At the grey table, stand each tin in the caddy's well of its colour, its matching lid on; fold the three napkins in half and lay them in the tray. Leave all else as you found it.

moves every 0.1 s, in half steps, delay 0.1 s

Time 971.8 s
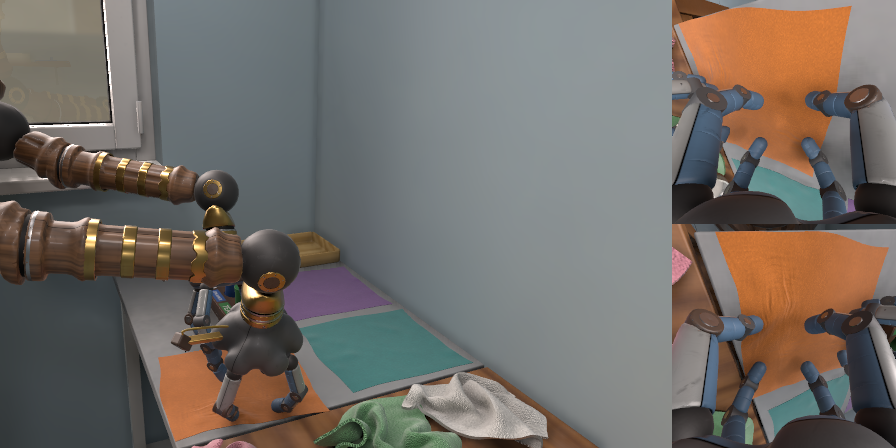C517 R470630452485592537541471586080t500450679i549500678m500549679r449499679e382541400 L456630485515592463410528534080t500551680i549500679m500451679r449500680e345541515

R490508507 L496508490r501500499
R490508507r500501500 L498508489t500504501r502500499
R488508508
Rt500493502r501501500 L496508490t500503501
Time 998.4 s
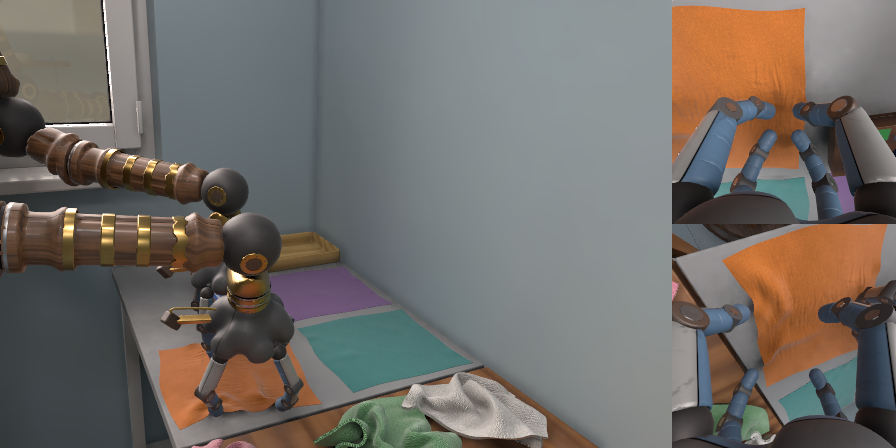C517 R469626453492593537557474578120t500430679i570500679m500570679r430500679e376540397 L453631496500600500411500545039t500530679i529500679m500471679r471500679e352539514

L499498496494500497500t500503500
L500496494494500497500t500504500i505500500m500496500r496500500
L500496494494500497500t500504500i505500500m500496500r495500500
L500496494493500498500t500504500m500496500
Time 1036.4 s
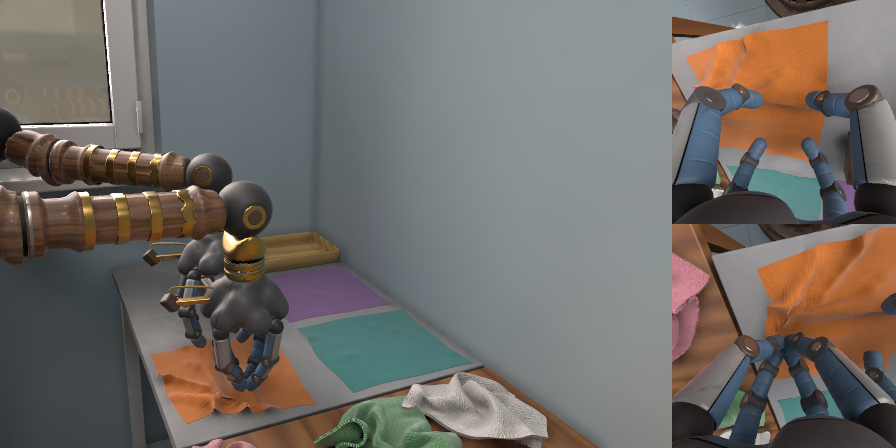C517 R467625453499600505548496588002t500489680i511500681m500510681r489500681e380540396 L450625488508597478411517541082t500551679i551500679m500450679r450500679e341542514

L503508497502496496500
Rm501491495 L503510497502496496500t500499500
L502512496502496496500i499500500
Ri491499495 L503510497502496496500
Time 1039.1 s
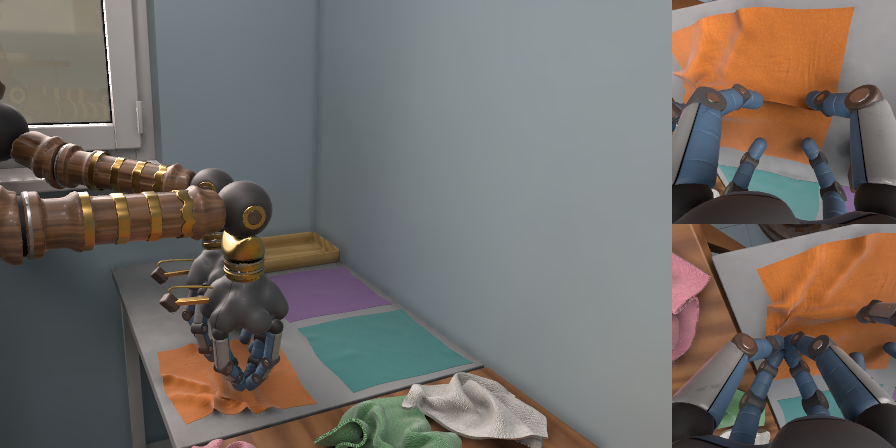C517 R467625453499600505548496588003t500488679i511499680m500511680r489500680e380540396 L455631488512597480409519537082t500551679i550500679m500450679r450500679e345541514

Ri494499496r506500496
hold
Rm501494497 L501504501t500498500i499500500m500501500r501500500
Rr506500497 L501504504501502499500t500495499i494500499m500506499r506500499
Ri494500497 L503506506t500492498i489500497m500511497r511500497
Rt500504498 L501506504501500501500t500489497i485500496m500515496r515500496
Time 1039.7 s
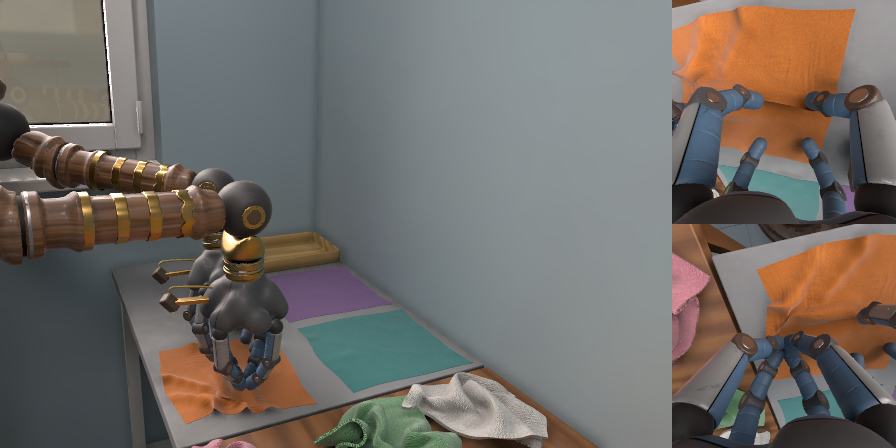C517 R467625453499600505548496588003t500489679i512499679m500511679r488500680e380540396 L455631489512597481409518538076t500548678i547500678m500453678r453500678e346540514

Rt500501500i499500500m500499500r501500500 L501504504501500501500t500492498i491500497m500509497r509500497
Rt500501499m500499499 L500502503501502501500t500492498i491500497m500509497r509500497
L498500504501500501500t500494499i493500499m500507499r507500499
Rt500499498i499500498m501499498r501500498 L498502504503500503500i494500499m500506499r506500499
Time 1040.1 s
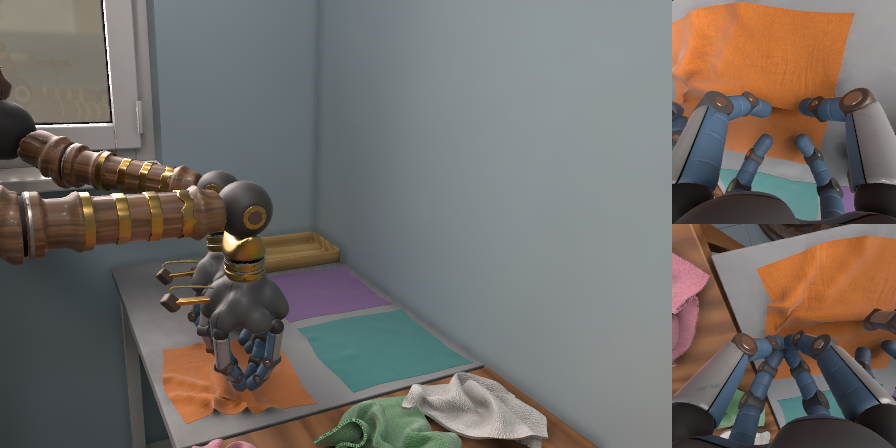C517 R468625453499600505548496588004t500488679i513500680m500512680r487500680e380540396 L456632490510598482409516539052t500537676i533500674m500466674r466500674e348540515

Rt500501497i497500496m501496496r503500496 L498502504501500504500i498500501m500502501r502500501
Rm501496497 L500500506501500504500t500503504i506500505m500494505r494500505
Rt500502499r503500498 L500500506t500502504i505500505m500496505r496500505
L498502504503500500500t500501503i502500503m500499503r499500503
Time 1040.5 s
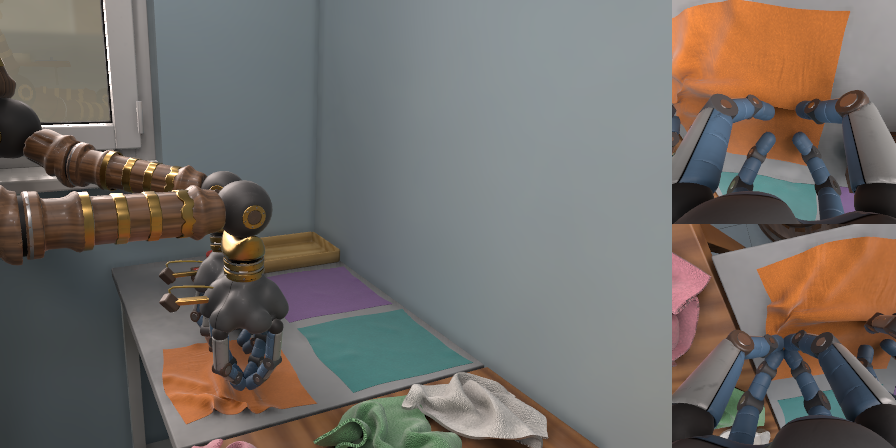C517 R467625453499600505548496588004t500487677i512499678m501511678r488499678e380540396 L456633491507598483409513539049t500535677i533500677m500466677r466500677e351539515

L498504507503500500500t500498502i497500501m500503501r503500501
L500506508503502500500t500497501m500504500
Rr504500498 L501506507503502500500t500496501i495500500m500505500r504501500
L501506507503500500500t500501500i498500499m500502499r501500500
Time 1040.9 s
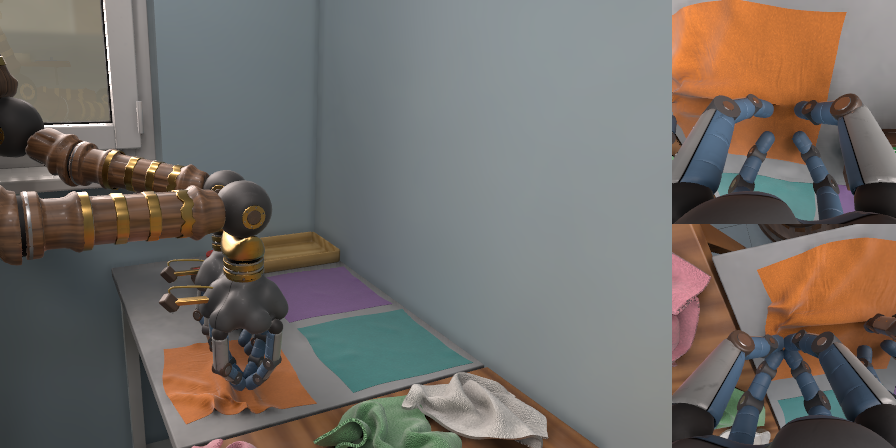C517 R467625452499600505548496588004t500487678i513499678m501511678r488499678e380540396 L456633492505599485409511539043t500531678i532500679m500468679r469499678e352539515

Lt500496499i492500497m500508497r507500498
Rt500502499 L498506504501500499500t500493497i487500494m500513494r512500495
Lt500491497i486500494m500514494r514500494
L499502501t500493497
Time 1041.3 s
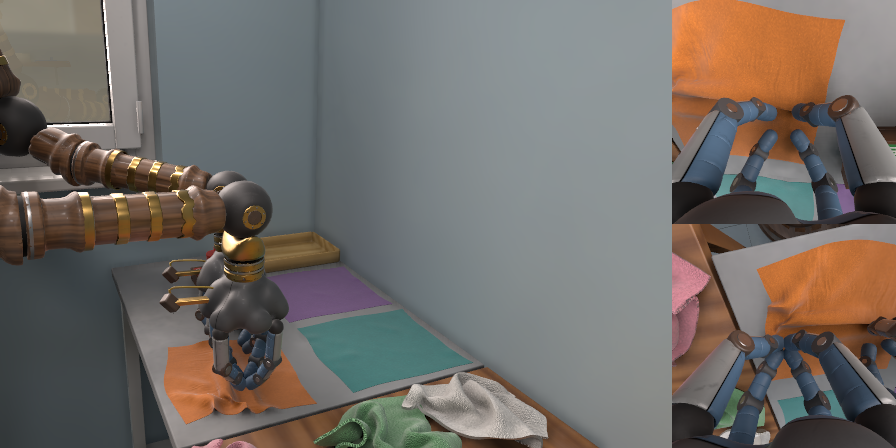C517 R467626453499600505548496588004t500487678i513499678m501511678r488499678e380540396 L456633493504599487408509539027t500525676i521500675m500478675r478500675e353539516

Lt500496498m500505498
Li498500500
Lt500498500r501500500
Ri496501498 Li499500500
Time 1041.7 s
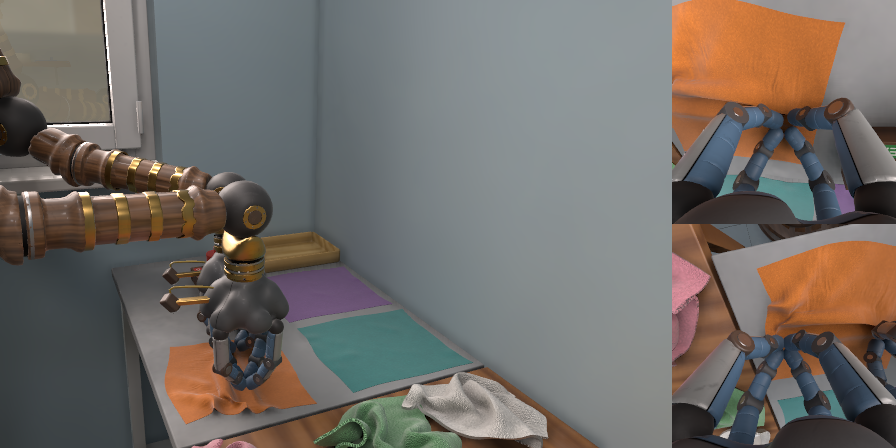C517 R467625453499600505548496588004t500487677i513499678m501511678r488499678e380540396 L456634493505599486409510539015t500520674i515500672m500485672r485500672e352539515

Lm500501500r501500500
Lt500499500i498500500r502500500
Lt500499500m500502500
Lt500498500
Li498500500m500502500r501500500
R501496501t500500499i499501499m501499499r501500499 L497494500t500501501i501500501m500499501r499500501
R504494504t500498500i502501500m501502500r499500500 L497488500t500505502i507500503m500494503r494500503
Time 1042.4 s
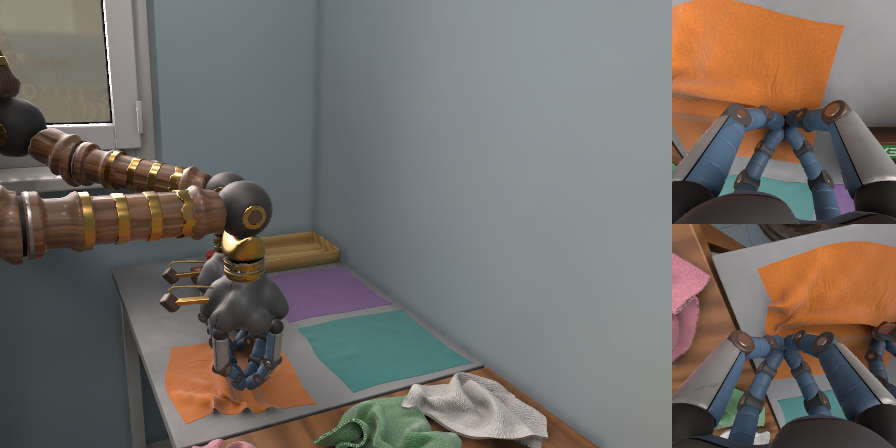C517 R468625453499600505548496588004t500487677i513500678m501511678r488499678e380540396 L456633493505599486409510539011t500517675i513500673m500487673r487500673e352539515

R510494507503500497500t500491501i510501501m501511501r490500501 L499480501t500513504i517500505m500483506r483500506
R515496510504498496500t500491501r490499501 L499476501t500510503i514500505m500487505r486500505
R519496512506496495500t500492501i509500501m500510501r490500501 L500478500502500496500t500509502i512500503m500488503r488500503
R521496513509496492500t500497500i504500500m500504500r496500500 L506482500503500492500t500502501i504500501m500496501r496500501
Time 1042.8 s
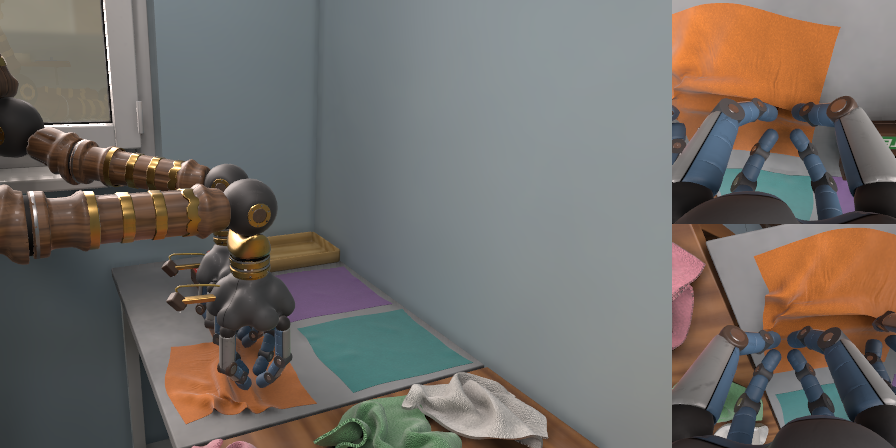C517 R472625455501600508546492588024t500478678i522500679m502521679r479499679e381541397 L457629493507599487409511539037t500529678i528500678m500472678r472500678e350539515

R522496515507496490500t500494500i507500500m499507500r493500500 L513486502503498489500t500506501i507500501m500492501r493500501
R522498515507496490500t500496500i503500500m499503500r497500500 L518490505503498489500t500501500i502500500m500498500r498500500
R522498515509496492500t500493500i507500500m499507500r493500500 L525490506503498489500t500506500i507500500m500493500r493500500
R522498515507496493500t500498500i503500500m500503500r497501500 L531490507503498489500t500501500i501500500m500499500r499500500
